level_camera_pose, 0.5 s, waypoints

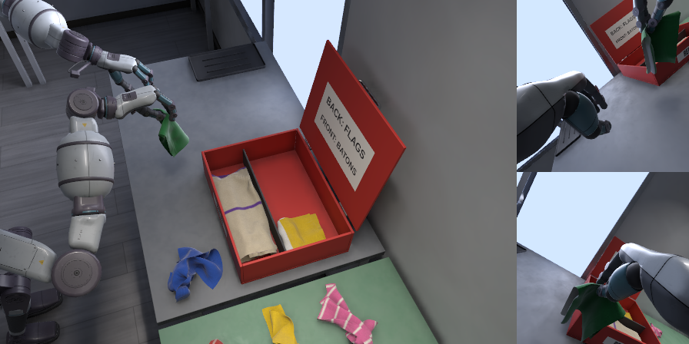R -279 965 997, 53 83 18, 78 -56 26, 0, tips 21 48 154, 30 67 156, 6 65 155. L -417 1052 1219, 34 94 3, -94 34 -5, 29, tips 21 -33 153, 30 -83 155, 6 -83 154. Base. Camera 1254, 0 78 63, 100 0 0
R430741499553583518578444526000t500500500i500500500m500500500 L396763555534594503406534495029t500500500i500500500m500500500 B500500500

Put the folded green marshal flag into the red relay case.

Rt501513496i499490497m500496499 Li500501500m500501500 B547420499
